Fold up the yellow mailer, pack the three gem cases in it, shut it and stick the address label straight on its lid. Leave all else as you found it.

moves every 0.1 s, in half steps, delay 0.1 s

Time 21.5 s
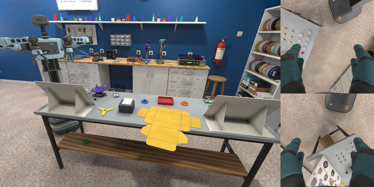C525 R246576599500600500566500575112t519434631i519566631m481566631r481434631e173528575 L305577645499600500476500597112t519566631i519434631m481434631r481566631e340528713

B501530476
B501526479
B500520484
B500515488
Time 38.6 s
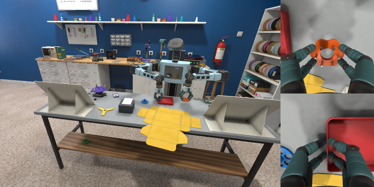C525 R548655549500600500599500485000t519493630i519507631m481507631r481493631e488589594 L611645536500600500600500502050t519533630i519467631m481467631r481534631e688587540

R502500520
R504500521
R503500518
hold
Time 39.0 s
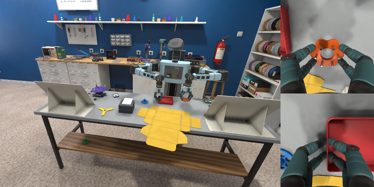C525 R548655552500600500599500485000t519493630i519507631m481507631r481493631e487589595 L611645537500600500600500502050t519533630i519467631m481467631r481534631e688587540

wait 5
L499498502
hold
hold
hold
R501498531 L532498479e529494518
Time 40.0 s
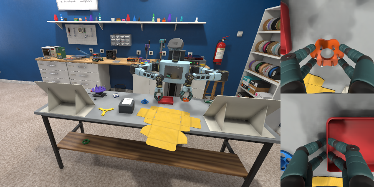C525 R548655552500600500599500485000t519493630i519507631m481507631r481493631e487589596 L611645536500600500600500502050t519533630i519467631m481467631r481534631e688587540

R500498561 L562498455
R491498585 L590496436
R478498588 L598496430
R455498575 L600496429
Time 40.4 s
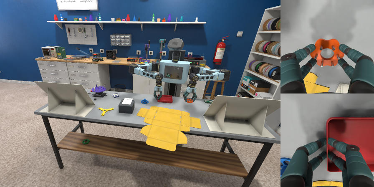C525 R547654563500600499599500485000t519493630i519507631m481507631r481493631e482589602 L623645528499600500600501502050t519533630i519467631m481467631r481534631e697588547

R434500557 L599498428
R417500539 L599496428
R411500528 L600496427
R407500523 L600496427
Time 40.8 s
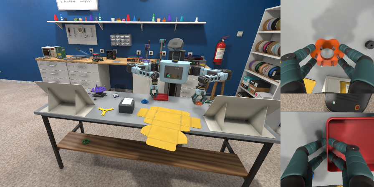C525 R535654570500600499599500485000t519493630i519507631m481507631r481493631e475590617 L639644516499600501600501502050t519533630i519467631m481467631r481534631e705590555

R407500520 L600498427
R405500519 L599500428
R405500519 L596508431
R405498519 L577538446
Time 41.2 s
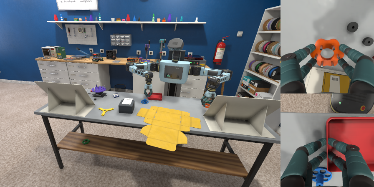C525 R520655573500600500599500485000t519493630i519507631m481507631r481493631e473591633 L655644504499600501600501502050t519533630i519467631m481467631r481534631e709591559

R405498519 L553566463
R405498519 L528570481
R405500519 L512554492
R405500519 L503530500i501519496m501519496r501482496
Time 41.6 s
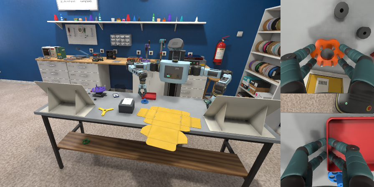C525 R505654576500600500599500485000t519493630i519507631m481507631r481493631e473592645 L662654499499600501600500502050t519533630i519467631m481467631r481534631e709593559

R405500519 L500516500t499491499i501515498m501515498r501486498
R408498519 Lt500497500i500505500m500505500r500495500
R408498519t500510496 Lt500501500i500499500m500499500r500501500
R408498519 Lt500503500i500497500m500497500r500503500
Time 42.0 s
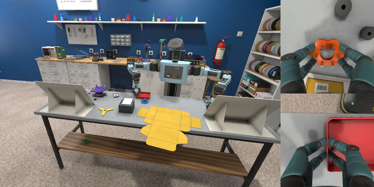C525 R489655579500600500599500485000t519493630i519507631m481507631r481493631e474593653 L662656499500600500600500502052t519534631i519466631m481465631r481534631e709593559

R412498517 Lt500505500i500495500m500495500r500505500
R436498513 L500504503t500508500i500492500m500492500r500508500
L500502503t500508500i500491500m500492500r500509500
L500492503t499507500i500492500m500492500r500509500
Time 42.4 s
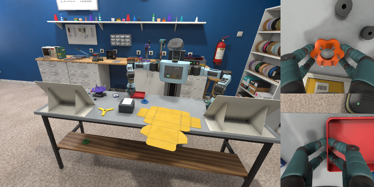C525 R477655581500600500599500485000t519493630i519507631m481507631r481493631e475593657 L662656499500600500600500502066t519541631i519460631m481459631r481540631e709593559

L502476501t499503500i500494500r500507500
L502442501t500499500i500498500m500498500r500503500e502484501
Re498500499 L502416501i500502500m500502500r500498500
L500426503e499482502
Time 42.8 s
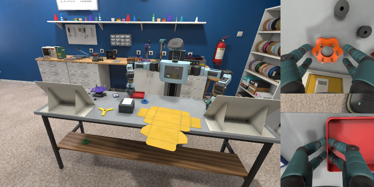C525 R477654580500600500599500485000t519493630i519507631m481507631r481493631e475592657 L662649499500600500600500502072t519543631i519455631m481455631r481545631e709591560

hold
Lr500498500
Lm500501500
L502498501
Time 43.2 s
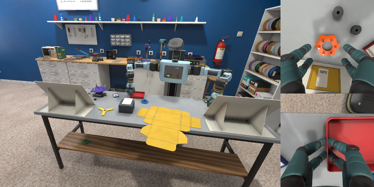C525 R477654580500600500599500485000t519493630i519507631m481507631r481493631e475592657 L662644499500600500600500502069t519543631i519457631m481457631r481543631e709590560

hold
R486500504 L486490504t500494500i500505500m500505500r500494500
R460500509e502506507 L460474509
R433500507e502506504 L434462509500492503500t500494500i500505500m500505500e477488468
R418498503e499506494 L414460505502480507500t500495500i500505500m500505500r500495500e467484461
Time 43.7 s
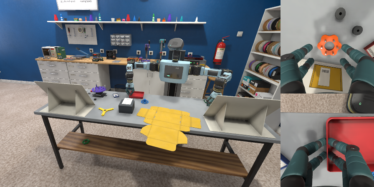C525 R472655581500600500599500485000t519493630i519507631m481507631r481493631e475593657 L657641500500600500600500503060t519537631i519461631m481461631r481538631e707590557

R420498485 L409466499504462514500t500495500i500505500m500505500r500495500
R436498461 L409478491506448518500t500495500i500505500m500505500r500495500
R453498437 L412486485505440522500t500495500i500505500m500505500r500495500
R467498422 L417492482507434523500t500495500i500505500m500505500r500495500
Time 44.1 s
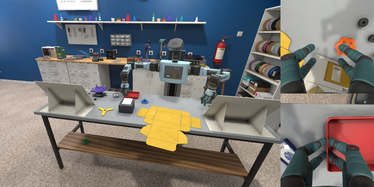C525 R461655576500600500599500485000t519493630i519507631m481507631r481493631e474593651 L642636499491600501596508528049t519531631i519466631m481466631r481533631e702587551

R475498416e489490412 L420496482506432525500t500496500i500505500m500505500r500495500
R479498414e494486408 L421496483507432526500t500496500i500505500m500505500r500495500e484496487
R479498414 L423496481507432526500t500496500i500505500m500505500r500495500e478496482
R479496414 L423498481507432526500t500496500i500505500m500505500r500495500e478500482
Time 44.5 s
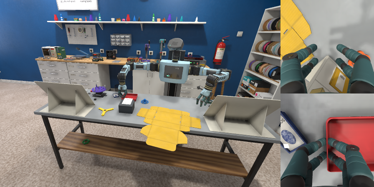C525 R456655562500600501599500485000t519493630i519507631m481507631r481494631e472591637 L628636496478598499577518562039t519527631i519472631m481472631r481528631e697586547

R475496416 L425496478506432525500t500496500i500505500m500505500r500495500e477502481
R471496418 L425498478506432525500t500496500i500505500m500505500r500495500
R460498429 L429498474506432525500t500496500i500505500m500505500r500495500
R442498448 L434500467506432525500t500496500i500505500m500505500r500496500
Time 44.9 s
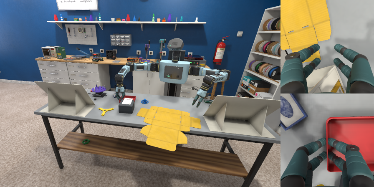C525 R451654549500600501599500485000t519493630i519507631m481507631r481494631e474590621 L615635491467594492545523586029t519522631i519477631m481477631r481522631e693587544

R443498469t500505498i500491496m500490496r500509496 L439500458506432525500t500496500i500505500m500505500r500496500
R462498487t500499500i500499500m500501500r500501500 L446500449506432525500t500496500i500505500m500505500r500496500
Rt500498500i500502500m500502500r500498500 L454500440506432525500t500496500i500505500m500505500r500496500
R497498500t500496500i500504500m500504500r500496500 L462502429506432525500t500496500i500505500m500505500r500496500
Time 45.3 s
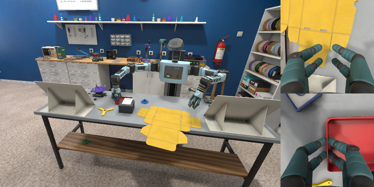C525 R444655545500600500599500485001t519491631i519508631m481509631r481492631e476591614 L605635483460590482506522597019t519517631i519482631m481483631r481518631e688587540

R500494500t500490500i500511500m500510500r500489500 L468504418504432527500t500496500i500505500m500505500r500496500
R500490500t500483500i500518499m500517499r500482499 L475504410504432524500t500496500i500505500m500505500r500496500e458504479
R506464502t500487500i500514500m500514500r500485500 L478506406504432524500t500496500i500505500m500505500r500496500e452504477
R513422506t500492500r500491500 L481504403504432524500t500496500i500505500m500505500r500496500e445502476
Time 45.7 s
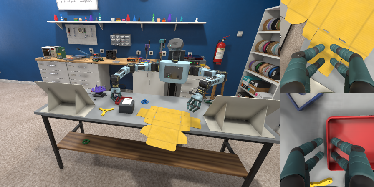C525 R444653545500600500599500485029t519477631i519522631m481522631r481478631e476590614 L600636469458585469467517593008t519512631i519488631m481488631r481513631e681588537

R540402517m500503500 L481504403504432524500t500496500i500505500m500505500r500496500e436506474
R577416531 L482504404504434524500t500496500i500505500m500505500r500498500e431504478
R612446546 L482504404502434522500t500496500i500505500m500505500r500501500
R632470552e485502576 L480504404502434522500t500496500r500502500
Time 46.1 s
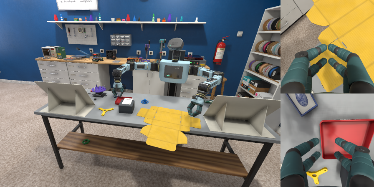C525 R453640548499600499599501485033t519475631i519525631m481525631r481475631e474587623 L597637453460581458434507575000t519508631i519493631m481493631r481510631e671589533

R642482547e491496562 L483502419501444518500t500499500i500503499m500502499r500498500
R650490533 L492502450501464511500t500495498i500509496m500508496r500490497
R652496515 L500502477499482504500t500497498i500506497m500504498r500493498
R655498496501502496500
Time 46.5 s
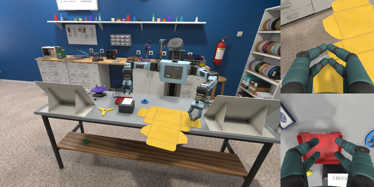C525 R476638554498600499599502485034t519475631i519525631m481525631r481475631e473586631 L594637442465579450417499556000t519507631i519494631m481496630r481509630e660589531

R655502483
R654504475e513486433
R647514474503502497500e516486426 L502498501
R636530478e518492427 Lt500498499
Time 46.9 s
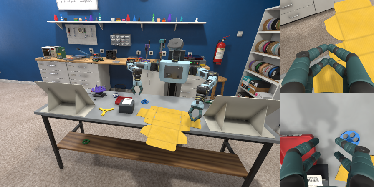C525 R501638551499600500599501484034t519475631i519525631m481525631r481475631e474584623 L595637442466579449417500555000t519507631i519494631m481496630r481509630e660589531

R605536484e517500437
R566526491
Li500504498
hold
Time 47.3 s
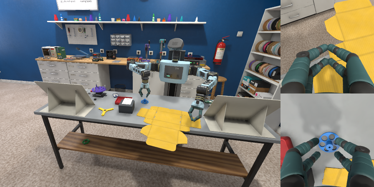C525 R514643549499600501599501483034t519475631i519525631m481525631r481475631e477584615 L595637442466579449417500555000t519507631i519495631m481496630r481509630e660589531

R503500503498500499500
hold
hold
R502520501
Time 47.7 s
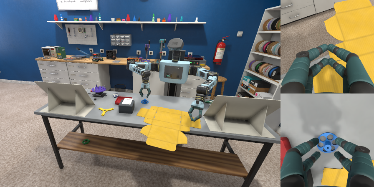C525 R514643549500600500599500483034t519475631i519525631m481525631r481475631e476584615 L595637442466579449417500555000t519507631i519494631m481496630r481509630e660589531

R502540501
R502552501
R500548503t500506500i500494500m500494500r500506500
R500536503t500502500i500498500m500498500r500502500 Lm500503498
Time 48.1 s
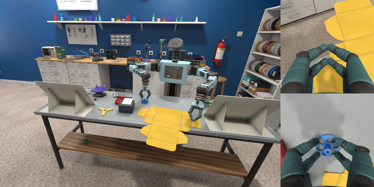C525 R514650549500600500599500483032t519476631i519524631m481524631r481476631e476587615 L595637442466579449417500555000t519507631i519494631m481496630r481509630e660589531

R500524503t500504499i500493498m500493498r500508498 Lr500497498
R502512501t500505500i500495500m500495500r500505500 Lt500498499
Rt500504500r500505500 Lm500503499r500497499
Rt500503501m500497501r500503501 Li500503498
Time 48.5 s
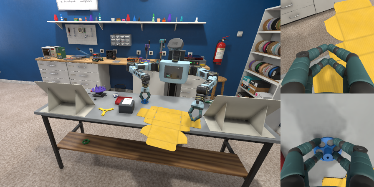C525 R514653549500600500599500483020t519482631i519518631m481518631r481482631e476588615 L595637442466579449417500555000t519507630i519495631m481496630r481509630e660589531

Rt500504500i500496500m500496500r500504500
R500500503t500501499i500498499m500497499r500503499
Rt500504498i500493498m500492497r500508497
R500494503t500506497i500490496m500488495r500512495
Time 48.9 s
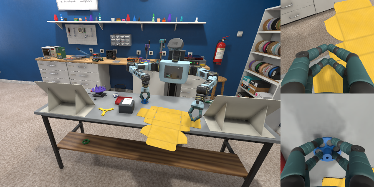C525 R514653549500600500599500483014t519484630i519515630m481517631r481484631e476588615 L595637442466579449417500555000t519507630i519494630m481495630r481509631e660589531

R499486507i500490496m500488495r500512495
R491478531
R481476559i500497499
R470480586
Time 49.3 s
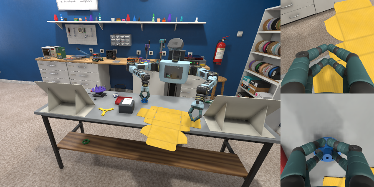C525 R513651552500600500599500483000t519490628i519506627m481516630r481484631e475588619 L595637442466579449417500556000t519507630i519494630m481495630r481509631e660589531

R463486601
R460494607
R456496606
R445498597
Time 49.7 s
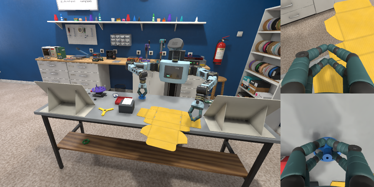C525 R506649569500600499599500483000t519490628i519506627m481516630r481484631e472590638 L595637442466579449417500556000t519507630i519494630m481495630r481509631e660589531

R431498586 Lr500496499
R415500570
R404502559
R399502549
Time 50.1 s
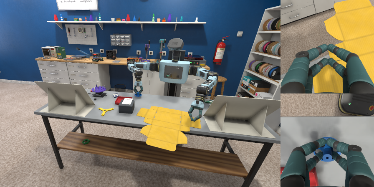C525 R494649581500600499599500483000t519490628i519506627m481516630r481484631e475593656 L595637442466579449417500556000t519507630i519494630m481495630r481508631e660589531

R397502545e520514558 Lr500496498
R399510542e519514546
R410518538e515514533
R437520527
